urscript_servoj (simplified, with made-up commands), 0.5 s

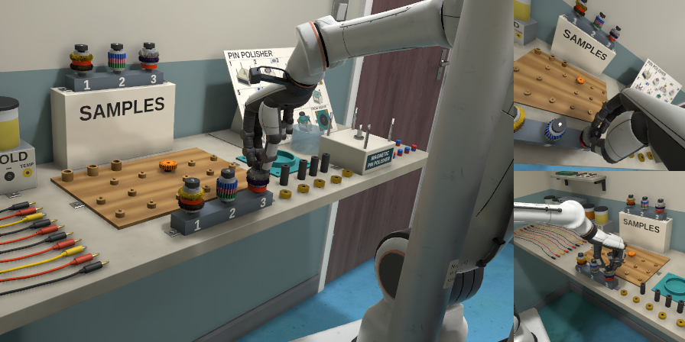R joints -2 -22 129 -18 43 -2, 500 24 95, -1 -1 -100, 100 -6 -1, 18, tips 21 47 176, 34 87 178, 9 87 178, -14 57 90, -30 56 82. Torso joints 394. Base. Camera -360 558 463, 80 -49 -36, -49 -87 10
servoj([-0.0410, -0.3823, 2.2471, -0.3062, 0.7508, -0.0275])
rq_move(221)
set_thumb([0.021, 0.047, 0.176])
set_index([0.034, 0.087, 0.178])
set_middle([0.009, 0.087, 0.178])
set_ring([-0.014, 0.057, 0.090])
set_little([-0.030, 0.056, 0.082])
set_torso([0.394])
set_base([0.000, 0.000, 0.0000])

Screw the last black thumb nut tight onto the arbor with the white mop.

servoj([-0.1582, -0.3668, 2.2336, -0.6639, 0.8745, 0.5078])
rq_move(250)
set_thumb([0.025, 0.076, 0.166])
set_index([0.032, 0.072, 0.173])
set_middle([0.008, 0.071, 0.171])
set_ring([-0.014, 0.058, 0.083])
set_little([-0.030, 0.058, 0.075])
